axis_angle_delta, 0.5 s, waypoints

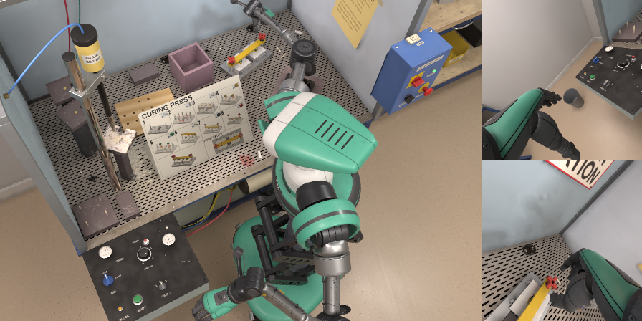R -65 -863 160, -1 0 -100, -73 -68 0, 31, tips 15 15 124, 15 79 125, 6 43 74, -10 40 66, -22 39 59. L 410 314 254, 0 0 -100, -100 0 0, 96, tips 15 12 123, 21 -106 124, 4 -106 125, -13 -107 122, -28 -104 102. Base. Camera 490 709 1758, -16 -49 -86, -97 25 4

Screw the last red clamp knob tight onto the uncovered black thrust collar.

right position: 2.4 0.6 6.7; rotation: 0.00 0.01 1.00 19.3; gripper: 3.1; thumb: 0.0 0.0 0.0; index: 0.0 0.0 0.0; middle: 0.0 0.0 0.0; ring: 0.0 0.0 0.0; little: 0.1 0.0 -0.1
left position: 0.0 0.0 0.0
base: 0.0 0.0 0.0
